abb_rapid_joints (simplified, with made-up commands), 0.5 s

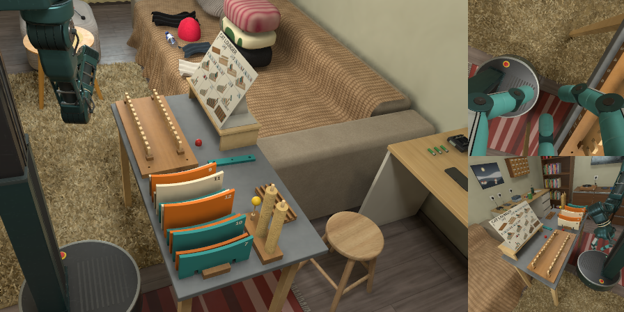R joints -75 10 104 43 -111 91, 103 394 982, 2 10 -99, 100 -3 1, 34, tips 0 -26 152, 22 13 152, -22 13 152. Torso joints 838. Base. Camera 136 -1107 2014, 32 68 -66, 94 -33 11
MoveAbsJ [-74.7,10.3,104.0,43.4,-111.2,91.4], v10, fine, tool0;
g_MoveTo 34.4;
Set_thumb [0.0,-25.5,152.2];
Set_index [21.9,12.6,152.3];
Set_middle [-22.2,12.8,152.3];
Set_torso [838.3];
Set_base [0.0,0.0,0.0];

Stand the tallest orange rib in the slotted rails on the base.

MoveAbsJ [-73.9,10.2,103.9,43.8,-111.5,90.8], v150, fine, tool0;
g_MoveTo 34.3;
Set_thumb [0.0,-24.9,152.2];
Set_index [22.1,12.6,152.3];
Set_middle [-22.4,12.8,152.2];
Set_base [-0.1,0.0,-7.7];
